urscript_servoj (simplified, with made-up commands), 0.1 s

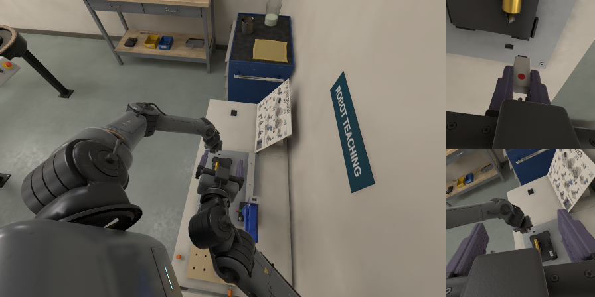R joints 47 2 -90 122 10 -73 60, 297 252 1305, 53 73 -42, 73 -65 -20, 94. L joints 21 55 -58 66 -37 -28 -49, 393 527 848, 15 20 -97, -80 60 0, 21. Torso joints 668. Base. Head 61 61. Camera 191 57 1783, 23 42 -88, 88 -48 0
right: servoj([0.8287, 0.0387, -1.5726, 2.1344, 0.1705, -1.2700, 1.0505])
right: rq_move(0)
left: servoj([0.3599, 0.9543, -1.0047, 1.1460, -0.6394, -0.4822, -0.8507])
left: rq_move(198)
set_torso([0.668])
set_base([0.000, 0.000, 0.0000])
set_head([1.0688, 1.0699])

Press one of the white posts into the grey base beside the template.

right: servoj([0.8294, 0.0372, -1.5748, 2.1337, 0.1722, -1.2699, 1.0516])
left: servoj([0.4213, 0.8461, -1.0232, 0.9734, -0.6163, -0.4629, -0.9194])
left: rq_move(254)
set_base([0.000, 0.000, -0.0002])
set_head([1.0673, 1.0698])
